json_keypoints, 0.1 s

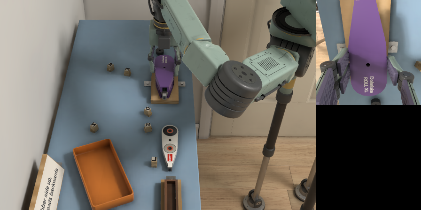R 536 -149 62, 0 0 -100, 94 -33 0, 55. Camera 858 862 914, -21 -70 -69, -96 28 0
{"arm": {"points": [535.8, -148.6, 182.2, 500.3, -136.5, 62.2, 571.3, -161.6, 62.2]}}

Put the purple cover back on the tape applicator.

{"arm": {"points": [535.8, -148.6, 178.2, 504.0, -137.8, 58.2, 567.6, -160.2, 58.2]}}
